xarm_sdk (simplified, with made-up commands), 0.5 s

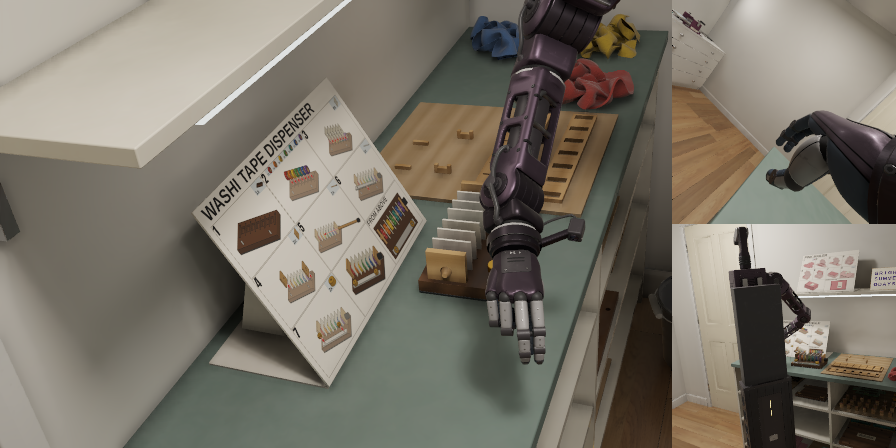R 375 -106 117, 27 41 -87, 54 68 49, 32, tips 12 17 105, 20 61 105, 5 62 105, -8 34 56, -18 33 50. Base. Camera 847 486 785, -33 -78 -53, -87 47 -14
arm.set_servo_cartesian([374.8, -106.2, 116.9, 150.4, -2.1, 143.1])
arm.set_gripper_position(335)
arm.move_thumb(12.0, 17.1, 104.5)
arm.move_index(20.4, 61.2, 105.4)
arm.move_middle(5.1, 61.7, 105.1)
arm.move_ring(-8.2, 33.9, 55.6)
arm.move_little(-17.6, 32.7, 50.2)
base.move(0.0, 0.0, 0.0)

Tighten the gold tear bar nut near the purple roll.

arm.set_servo_cartesian([267.0, -271.0, 104.0, 160.0, 9.4, 155.9])
arm.set_gripper_position(337)
arm.move_thumb(12.2, 17.6, 104.3)
arm.move_index(20.4, 60.6, 105.5)
arm.move_ring(-8.2, 34.1, 55.0)
arm.move_little(-17.4, 32.6, 50.1)
base.move(0.0, 0.1, 0.0)
